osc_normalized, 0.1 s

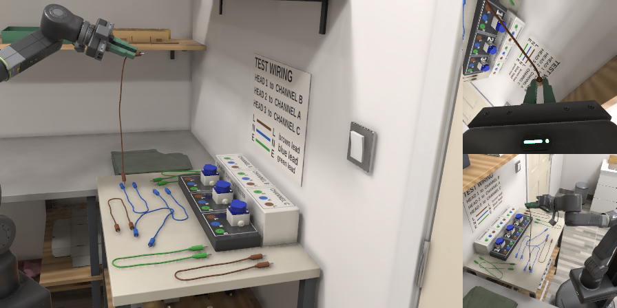R 491 -118 455, 71 -59 -37, 64 35 68, 12. Base. Camera -481 -1269 636, 75 59 -31, 63 -78 4

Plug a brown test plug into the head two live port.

[0.003, 0.001, 0.001, 0.000, 0.000, 0.000, 1.00, 0.000, 0.000, 0.000]
